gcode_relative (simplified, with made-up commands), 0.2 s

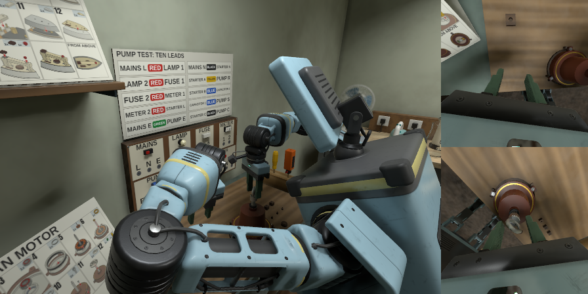R 401 1 207, 0 -1 -100, 92 -40 0, 47. L 422 251 219, 25 -6 -97, -26 -97 0, 46. Base. Camera -31 664 651, 63 -70 -33, -74 -67 1

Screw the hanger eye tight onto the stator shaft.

T1 G91 G1 X0.0 Y-0.1 Z0.0 A0.5 B0.2 C22.4 S46.7
